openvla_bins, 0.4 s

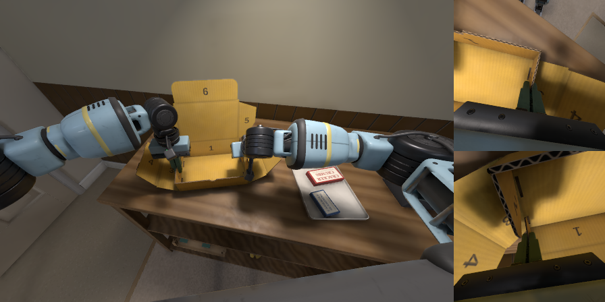R 62 5 584, -9 12 99, -99 10 -10, 2. L -170 63 528, 2 78 63, -99 9 -9, 2. Base. Head -7 46. Camera 482, 0 -70 -72

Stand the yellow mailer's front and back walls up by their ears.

129 140 129 161 126 133 9 127 128 142 106 133 128 9 128 128 128 128 128
